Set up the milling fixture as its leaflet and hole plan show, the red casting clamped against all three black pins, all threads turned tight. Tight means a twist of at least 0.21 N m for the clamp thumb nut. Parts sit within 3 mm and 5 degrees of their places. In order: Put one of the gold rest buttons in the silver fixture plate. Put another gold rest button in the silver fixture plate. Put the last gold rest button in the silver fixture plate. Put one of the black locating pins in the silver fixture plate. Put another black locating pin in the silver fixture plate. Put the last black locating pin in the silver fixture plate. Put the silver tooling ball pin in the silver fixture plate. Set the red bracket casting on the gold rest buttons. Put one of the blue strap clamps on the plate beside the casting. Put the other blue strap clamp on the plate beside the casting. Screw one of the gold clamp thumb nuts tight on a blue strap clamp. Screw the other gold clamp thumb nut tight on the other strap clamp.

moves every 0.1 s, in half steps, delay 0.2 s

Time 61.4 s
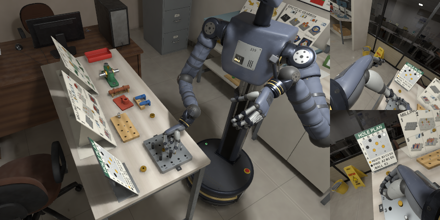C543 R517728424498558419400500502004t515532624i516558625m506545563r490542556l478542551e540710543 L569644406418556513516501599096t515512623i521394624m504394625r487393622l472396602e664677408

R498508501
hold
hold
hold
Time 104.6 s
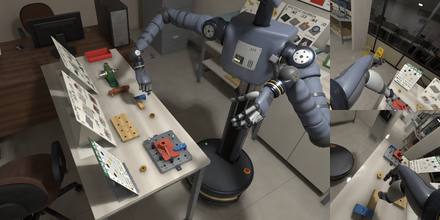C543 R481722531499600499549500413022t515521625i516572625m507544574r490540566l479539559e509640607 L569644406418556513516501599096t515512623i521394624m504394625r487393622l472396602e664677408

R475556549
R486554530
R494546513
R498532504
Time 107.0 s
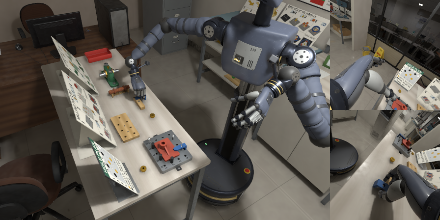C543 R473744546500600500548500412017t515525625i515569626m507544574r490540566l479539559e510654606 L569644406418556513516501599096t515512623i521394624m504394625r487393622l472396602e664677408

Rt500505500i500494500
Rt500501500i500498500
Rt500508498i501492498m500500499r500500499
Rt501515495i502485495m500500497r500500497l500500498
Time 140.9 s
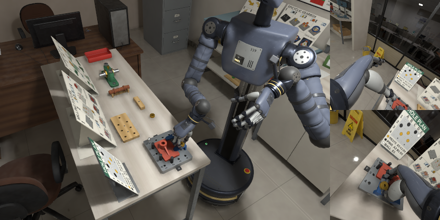C543 R531734441500600500413500451018t508530623i525561625m507566626r490543556l478542551e545709531 L569644406418556513516501599096t515512623i521394624m504394625r487393622l472396602e664677408

Rt517529488
hold
R499500503500500500500
Rt518529488i496487495
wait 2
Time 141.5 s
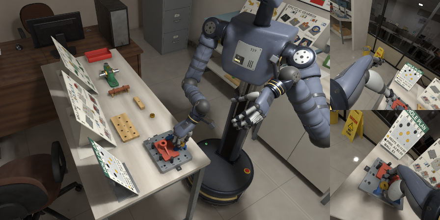C543 R531734441500600499413500451019t510530623i525561625m507566626r490543556l478542551e545709531 L569644406418556513516501599096t515512623i521394624m504394625r487393622l472396602e664677408

R500500500500500500500
Rt518529488i496486495
hold
hold
Rt513528489m499483493
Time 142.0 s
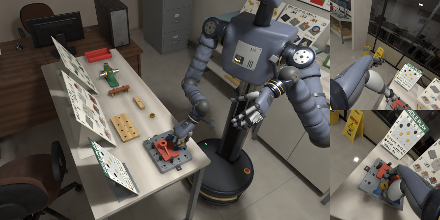C543 R532734441500600499413500451019t512529624i525561625m506566626r490543556l478542551e545709531 L569644406418556513516501599096t515512623i521394624m504394625r487393622l472396602e664677408

Rt508514496i498493498m499492497
Rt500499500i500501500m501500500
Rt500498500i500502500m500501500
Rt501497500i500503500m500502500
Rt501497500i500504500m500503500
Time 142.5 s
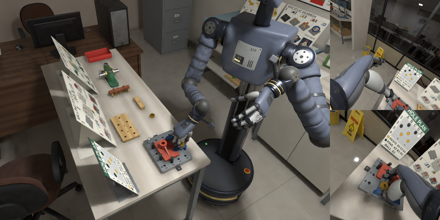C543 R532734441500600499413500451022t512528624i526562625m507567626r490543556l478542551e545709531 L569644406418556513516501599096t515512623i521394624m504394625r487393622l472396602e664677408

Rt502492500i500510500m500509500r500498502l500499502
R501500502t502490500i499513500m500509499r500499504l501498503
Rt501493500i498509500m500506499r500498507l501498506
hold
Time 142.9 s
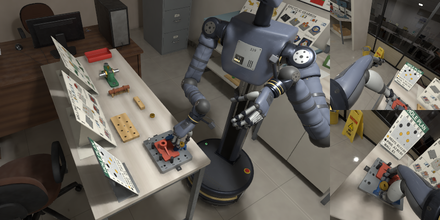C543 R531734441500600499413500451035t514522624i526570625m506573626r490542557l478541552e545709531 L569644406418556513516501599096t515512623i521394624m504394625r487393622l472396602e664677408

Rr500500504l500500503
R498490501r500500502l500500502
R497474502502502499500r500500502l500500502
R498474501
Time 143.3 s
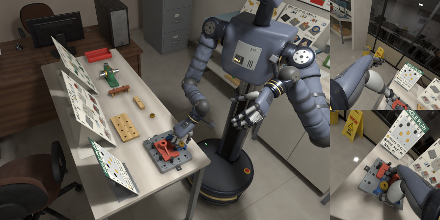C543 R531734441500600499413500451045t515517624i524577625m506577625r490541563l479540557e545709531 L569644406418556513516501599096t515512623i521394624m504394625r487393622l472396602e664677408

R500488500r500500502
Rr500499501
hold
hold
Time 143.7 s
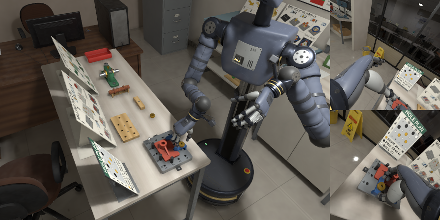C543 R531730441500600500412500452045t514516624i524577625m506577625r490540566l479540559e545709529 L569644406418556513516501599096t515512623i521394624m504394625r487393622l472396602e664677408

R494496506
R489490516501502502500
R480484536500506500500
R467480557500508500500
R456480576500510500500
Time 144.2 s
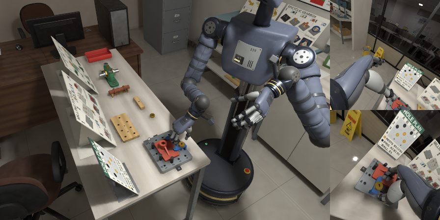C543 R530728444500600500412500453045t514516624i524577625m506577625r490540566l479540559e544709530 L569644406418556513516501599096t515512623i521394624m504394625r487393622l472396602e664677408

R451480586500512500500e474502567
R448482593500514500500e473500572
R444484595500514500500e477498576
R444490595502514499500e481494578
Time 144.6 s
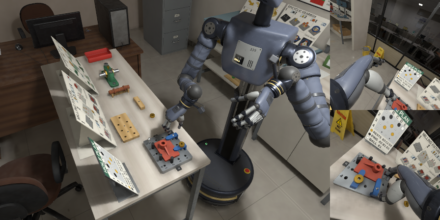C543 R520724460500600499408500461045t514516624i524577625m506577625r490540566l479540559e539710542 L569644406418556513517501599096t515512623i521394624m504394625r487393622l472396602e664677408

R444496595503514501500
R444502595501514502500
R446510594500514500500
R448522590500514500500
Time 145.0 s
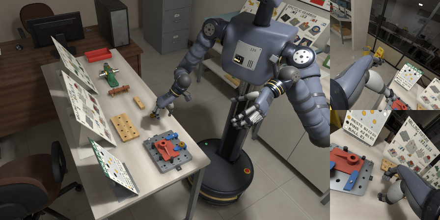C543 R507722481500600500404500471045t514516624i524577625m506577625r490540566l479540559e535709560 L569644406418556513517501599096t515512623i521394624m504394625r487393622l472396602e664677408

R451536586500512500500
R458550572500510500500e512478578
R469562555501508502500
R479562535501506502500
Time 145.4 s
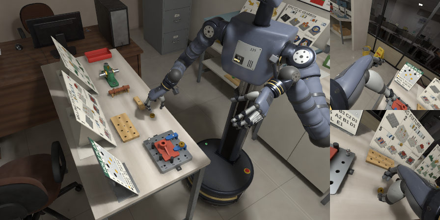C543 R496728500500600499402500480045t514516624i524577625m506577625r490540566l479540559e536705579 L569644406418556513517501599096t515512623i521394624m504394625r487393622l472396602e664677408

R491554515
R499540506
R501526502
R500514500
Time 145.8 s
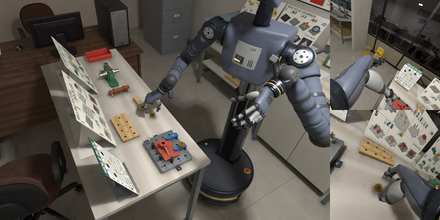C543 R492741507500600500401500483045t514516624i524577625m506577625r490540566l479540559e540703588 L569644406418556513516501599096t515512623i521394624m504394625r487393622l472396602e664677408

hold
hold
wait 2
R501510502
R501522502
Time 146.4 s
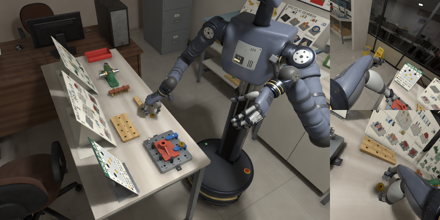C543 R492743507500600500401500483045t514516624i524577625m506577625r490540566l479540559e541704588 L569644406418556513516501599096t515512623i521394624m504394625r487393622l472396602e664677408

R501526502
R500520500
hold
R500502500
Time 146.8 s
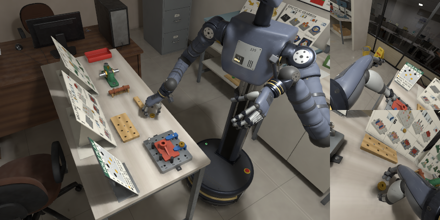C543 R492747507500600500401500483045t514516624i524577625m506577625r490540566l479540559e542704589 L569644406418556513516501599096t515512623i521394624m504394625r487393622l472396602e664677408

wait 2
Rt501505500i500495500m500496500
hold
Rm500496500
Rt500504500i500496500m500496500
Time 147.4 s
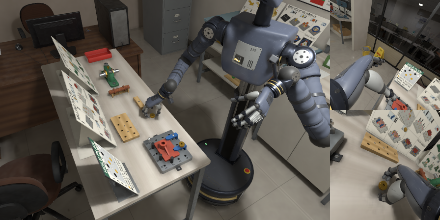C543 R492749507500600500401500483044t515517624i524576625m506576625r490540566l479540559e543704589 L569644406418556513516501599096t515512623i521394624m504394625r487393622l472396602e664677408

Ri500496500m500496500
Rt500503500i500496500m500496500
Rt500503500i500496500m500496500
Rt500503500i500496500m500496500
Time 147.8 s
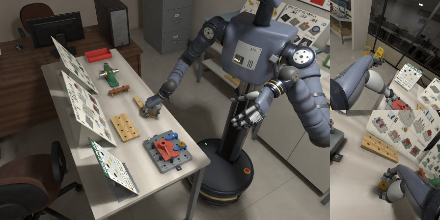C543 R492748507500600500401500483032t515523624i524570625m506571625r490540566l479540559e543704589 L569644406418556513516501599096t515512623i521394624m504394625r487393622l472396602e664677408

Rt500504500i500496500m500496500
Rt500504500i500498500m500496500
Rt500499500i500501500m500496500
Rt500502500i499499500m500499500
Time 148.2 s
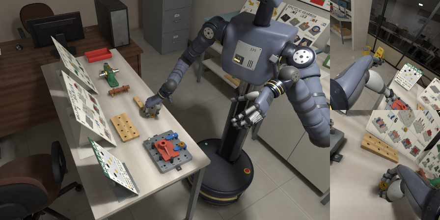C543 R492748507500600500401500483025t515526624i524565625m506566625r490540566l479540559e543704589 L569644406418556513516501599096t515512623i521394624m504394625r487393622l472396602e664677408

Rt500506499i499496499m500499499r500500499l500500499
Rt500510498i499495499m500498499r500500497l500500497
Rt500508498i500496499
Rt501508498m500497499r500500497
Rr500500497l501501498
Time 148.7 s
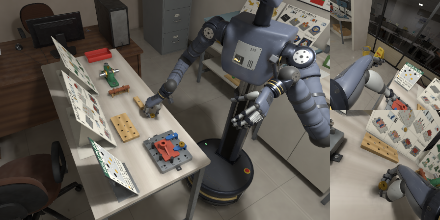C543 R492748507500600500401500483023t515526624i524565625m506565625r490540565l478540558e543704589 L569644406418556513516501599096t515512623i521394624m504394625r487393622l472396602e664677408

Rl501501498
Rr500500497l501501498
R499494498
R499480498r500501497l500500498
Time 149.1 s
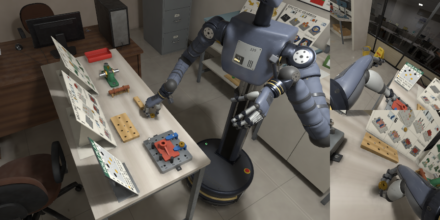C543 R492748507500600500401500483023t515527624i524565625m507565625r490540561l479540555e543704589 L569644406418556513516501599096t515512623i521394624m504394625r487393622l472396602e664677408

R503460493500496500500
R511442484500488500500e473490496
R522434464500478500500i499495499r500501499l500501498e465490487
R533436443502468499500t501509498m500496499
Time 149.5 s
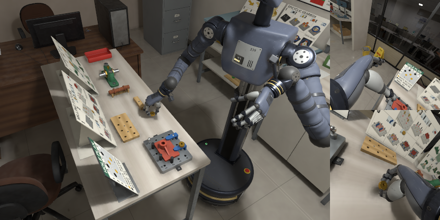C543 R492742506500600500402500481023t515527624i524565625m507565625r490541558l479541553e542704588 L569644406418556513516501599096t515512623i521394624m504394625r487393622l472396602e664677408

R542448428502458499500t501510497i499494498m499495498r499501499
R545460419500452500500r499501499
R550470416499450498500
R552478414499448498500r500501499
